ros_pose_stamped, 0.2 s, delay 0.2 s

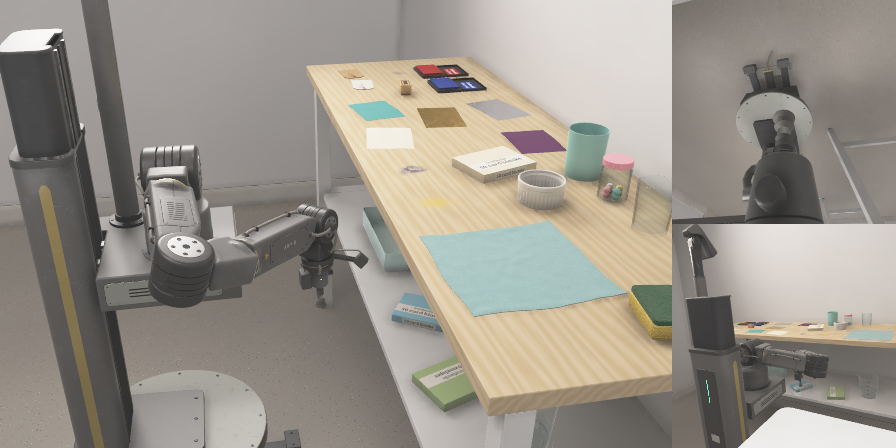R 347 -106 162, 4 -2 -100, 8 -100 2, 40. Base. Camera 162 -1394 1029, 15 88 -46, 98 -17 -1
pose: {position: {x: 0.3470, y: -0.1061, z: 0.1617}, orientation: {x: 0.999, y: 0.039, z: 0.018, w: 0.009}}
gripper: {position: 0.0400}
base: {forward: 0.0000, left: 0.0000, turn_left: 0.000}

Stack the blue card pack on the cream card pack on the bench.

pose: {position: {x: 0.3471, y: -0.1060, z: 0.1247}, orientation: {x: 0.999, y: 0.039, z: 0.018, w: 0.009}}
